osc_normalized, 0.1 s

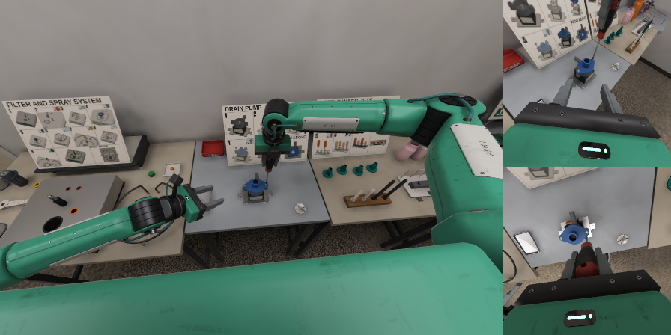R 538 -111 1101, 1 1 -100, -5 -100 -1, 33. L 438 90 1074, 48 -72 -50, -83 -56 1, 55. Base. Head -5 53. Camera 130 -6 1622, 60 -6 -80, -9 -100 0

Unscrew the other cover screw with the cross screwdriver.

[-0.001, 0.000, 0.003, -0.006, 0.000, -0.324, 1.00, 0.000, 0.000, 0.000, 0.000, 0.000, 0.000, 0.00, 0.000, 0.000, 0.000, 0.000, 0.000]
